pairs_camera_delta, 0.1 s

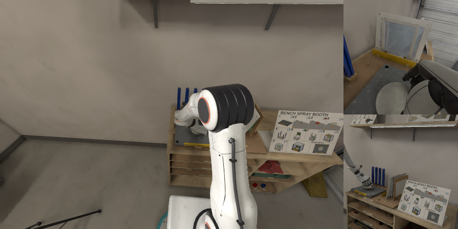R 199 94 944, 3 37 93, 100 2 -4, 95, tips 21 -13 176, 21 146 177, 8 62 105, -14 57 94, -30 56 84. Base. Camera 821, 0 -72 -70

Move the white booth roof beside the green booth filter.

position x=+5 y=-13 z=-11 rotation rx=-0.1 ry=+0.4 rz=+0.3 grip=+1 thumb thumb_x=+0 thumb_y=+0 thumb_z=+0 index index_x=+0 index_y=+0 index_z=+0 middle middle_x=+0 middle_y=+0 middle_z=+0 ring ring_x=+0 ring_y=+1 ring_z=-1 little little_x=+0 little_y=+0 little_z=-1
